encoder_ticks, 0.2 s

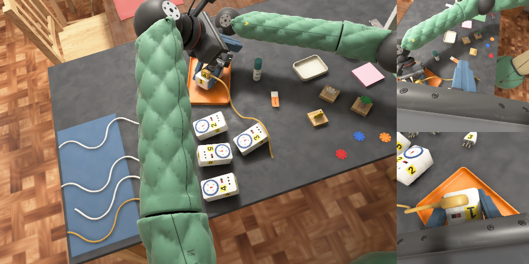R joints 73 21 -68 43 -65 76 -79, 1055 -109 41, -3 75 -66, 100 3 -1, 55. L joints 101 24 -90 70 144 -81 104, 877 -40 382, -35 -66 -66, -86 51 -5, 0. Torso joints 586. Camera 589 375 928, 35 -32 -88, -78 -62 -9
2876,2284,1278,2543,1307,2910,1149,55,3203,2325,1025,2849,3682,1124,3234,0,586

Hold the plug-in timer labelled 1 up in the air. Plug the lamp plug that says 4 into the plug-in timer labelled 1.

2875,2284,1276,2543,1304,2907,1147,73,3203,2324,1025,2847,3682,1123,3234,0,586
